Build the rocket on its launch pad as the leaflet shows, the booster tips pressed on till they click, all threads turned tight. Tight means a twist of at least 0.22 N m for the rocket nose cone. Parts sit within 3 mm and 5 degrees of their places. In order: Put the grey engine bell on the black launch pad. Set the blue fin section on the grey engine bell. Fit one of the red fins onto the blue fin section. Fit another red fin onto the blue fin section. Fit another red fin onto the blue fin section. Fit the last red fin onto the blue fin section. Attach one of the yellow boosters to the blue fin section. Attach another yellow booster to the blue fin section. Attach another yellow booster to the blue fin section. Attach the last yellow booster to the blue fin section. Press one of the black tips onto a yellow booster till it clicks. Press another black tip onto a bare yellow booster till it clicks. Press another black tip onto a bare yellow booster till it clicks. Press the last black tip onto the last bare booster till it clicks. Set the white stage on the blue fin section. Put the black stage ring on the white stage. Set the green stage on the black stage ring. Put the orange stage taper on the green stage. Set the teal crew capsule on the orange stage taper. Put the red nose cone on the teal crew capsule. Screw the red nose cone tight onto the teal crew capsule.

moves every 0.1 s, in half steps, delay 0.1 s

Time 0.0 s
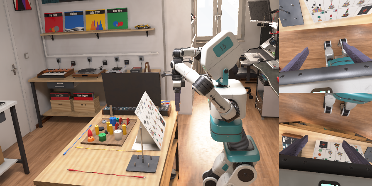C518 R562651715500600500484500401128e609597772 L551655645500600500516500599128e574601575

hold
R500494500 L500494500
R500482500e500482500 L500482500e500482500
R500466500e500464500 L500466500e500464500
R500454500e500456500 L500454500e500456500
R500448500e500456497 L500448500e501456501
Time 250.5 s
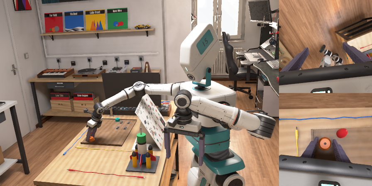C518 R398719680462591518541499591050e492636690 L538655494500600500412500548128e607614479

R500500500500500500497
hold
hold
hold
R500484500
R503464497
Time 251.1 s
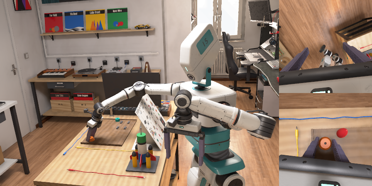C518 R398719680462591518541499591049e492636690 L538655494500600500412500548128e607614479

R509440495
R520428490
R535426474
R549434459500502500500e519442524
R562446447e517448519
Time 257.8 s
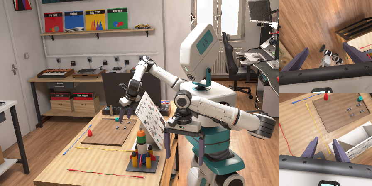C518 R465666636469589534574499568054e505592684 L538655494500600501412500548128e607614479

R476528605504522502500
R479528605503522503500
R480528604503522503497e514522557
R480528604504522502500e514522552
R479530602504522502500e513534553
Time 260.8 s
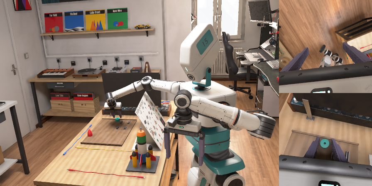C518 R441714758510581557599499484044e506635718 L538655494500600500412500548128e607614479

R499522499
R500514500
hold
hold
R500498500500500500460
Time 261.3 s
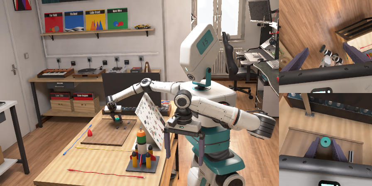C518 R441719758510581557599500484044e505638716 L538655494500600500412500548128e607614479

R500500500500500500460
R500500500500500500460
hold
R500500500500500500465
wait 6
R499482499
R499464496
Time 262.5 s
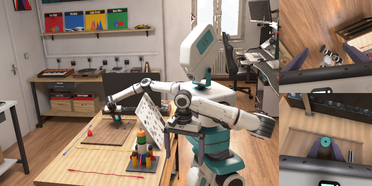C518 R441719758510581557599500484035e505638716 L538655494500600500412500548128e607614479

R498442486
R499430472
R503430452500494500500
R508438434500486500500
R513448419499480499500
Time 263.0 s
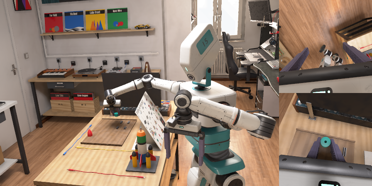C518 R441704751508582557599500486035e508631720 L538655494500600500412500548128e607614479

R516458407500476497500
R518462403500474497500
R517462402499474499500
R517464402499474499500
R518464400499474499500
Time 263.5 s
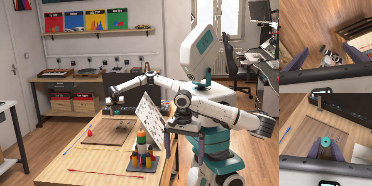C518 R445691727494581558600500509035e514625724 L538655494500600500412500548128e607614479

R518464400500474497500
R517464399500474497500e484472477
R517464399499474499500
R518462400499474499500
R517464402499474499500
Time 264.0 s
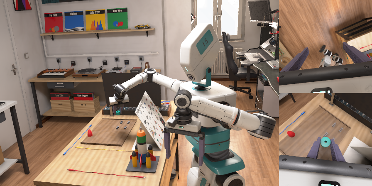C518 R450681699480581555594500534035e511620720 L538655494500600500412500548128e607614479

R515464400499474499500
R517462399499474499500e480458454
R518462400499474499500e484446447
R518462400500474500500e488444441
R518464400500474500500e490448441
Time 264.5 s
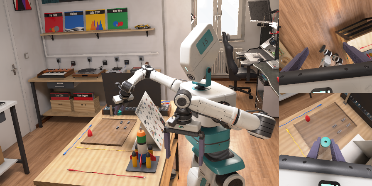C518 R454670672468582548583499556035e505610709 L538655494500600500412500548128e607613479

R518462400499474499500e493456442
R518462400499474499500e493462442
R521464401499474499500e502454439
R525466402499474499500e506454438
R532470401500472500500e504466442
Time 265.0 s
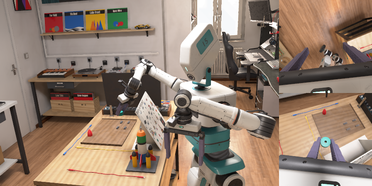C518 R459660645458582539566499575035e504597691 L538655494500600500412500548128e607613479

R538474401499472501500e504476445
R547478406499472499500e506480446
R553480409499472499500e507480448
R561486413499472499500
R567492416500472500500
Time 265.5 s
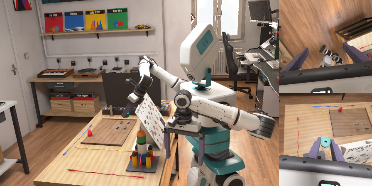C518 R471653618449582526544499590035e505589675 L538655494500600500412500548128e607614479

R569498422500472500500
R567504431499476499500
R552518450499482499500
R531528469499488499500
R514522485
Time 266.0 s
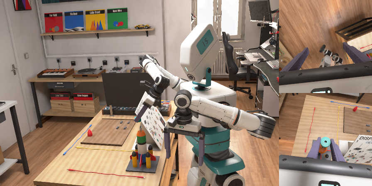C518 R488653599444582514523499597035e508586661 L538655494500600500412500548128e607614479

hold
hold
hold
R501502501500500503500
R500504503
